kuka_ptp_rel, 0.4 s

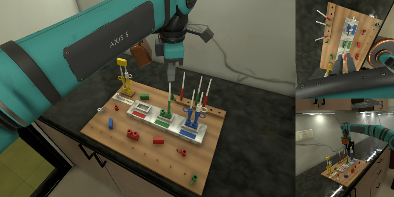R joints 28 13 73 0 94 -131, 700 -341 254, 0 0 -100, -98 -22 0, 14. Camera 286 -381 587, 66 19 -72, 22 -97 -6

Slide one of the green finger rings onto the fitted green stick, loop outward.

PTP_REL {A1 -3.89, A2 4.92, A3 -3.65, A4 -7.58, A5 1.55, A6 22.06}
GRIP(22.2)
